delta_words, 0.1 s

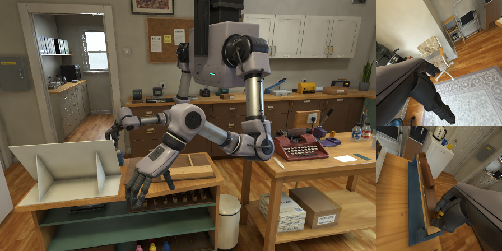R -448 510 1233, 0 100 0, -89 0 46, 17, tips 14 29 124, 21 59 125, 5 63 124, -12 43 55, -28 40 51. L -99 352 524, 0 100 0, 86 0 50, 96, tips 15 12 123, 26 -105 124, 5 -106 125, -16 -106 122, -40 -102 103. Base. Camera 1478, 0 30 95, 100 1 0

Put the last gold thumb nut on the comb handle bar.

R away 1 cw 7 close 15t504526491i499490497m500486493r500499501l500499501 L right 0 tipaway 0t500500500 B500500500
